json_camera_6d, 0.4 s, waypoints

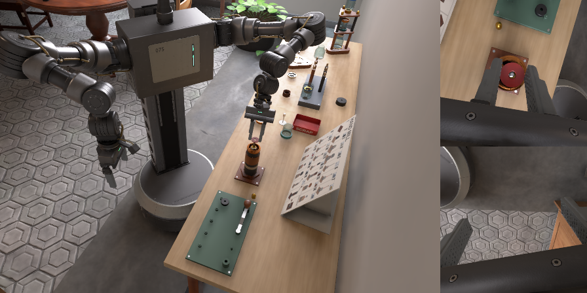R -342 81 1042, -3 71 70, -9 70 -71, 110. L 138 -34 1209, -16 95 27, -96 -21 17, 29. Base. Camera 1764, 3 -71 -70
{"right": {"position": [-0.342, 0.081, 1.042], "rotation": [0.995, 0.087, -0.045, -0.093, 0.698, -0.710], "gripper": 0.110}, "left": {"position": [0.138, -0.034, 1.209], "rotation": [-0.220, 0.228, -0.948, -0.962, -0.213, 0.172], "gripper": 0.029}, "base": [0.000, 0.000, 0.000]}

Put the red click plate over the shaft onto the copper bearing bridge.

{"right": {"position": [-0.342, 0.081, 1.042], "rotation": [0.995, 0.087, -0.045, -0.093, 0.698, -0.710], "gripper": 0.110}, "left": {"position": [0.138, -0.022, 1.222], "rotation": [-0.221, 0.229, -0.948, -0.962, -0.213, 0.172], "gripper": 0.025}, "base": [0.000, 0.000, 0.000]}
